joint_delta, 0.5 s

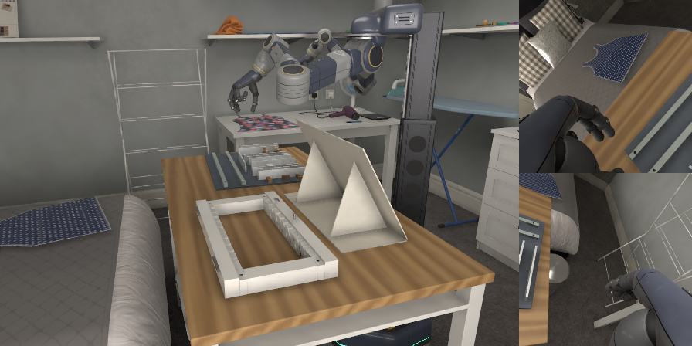R joints 84 64 -49 116 68 -100 12, 398 -381 327, 0 0 -100, 100 0 0, 96, tips 15 -12 123, 21 106 124, 4 106 125, -13 107 122, -28 104 102. L joints 50 78 -74 115 50 -97 67, 482 199 284, 0 0 -100, -97 -23 0, 38, tips 15 -19 124, 24 -70 126, 6 -74 125, -10 -40 67, -21 -39 60. Torso joints 639. Base. Camera 32 1495 490, 28 -91 -31, -96 -29 -2

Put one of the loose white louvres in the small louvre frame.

R501499500500500500499500 L301397358339317535695478t500489500i500509500m500513500r500500500l500500500 B500500500
